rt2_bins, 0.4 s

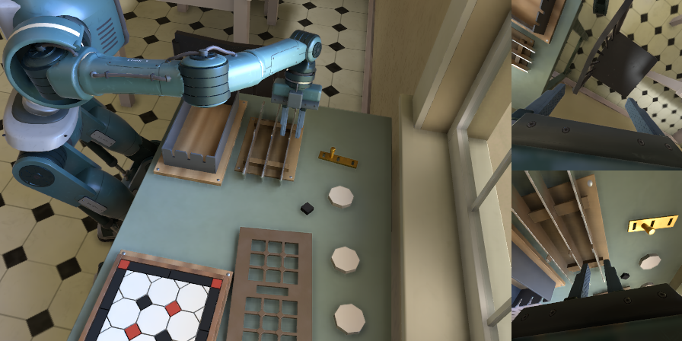R 541 -219 887, -11 -31 -94, 94 -33 0, 26. L 514 195 1064, 0 0 -100, 0 100 0, 110. Base. Camera 318 -991 1658, 12 64 -76, 99 -13 4

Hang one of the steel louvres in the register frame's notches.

0 126 126 100 127 127 130 196 128 128 128 128 128 128 0 128 128 128
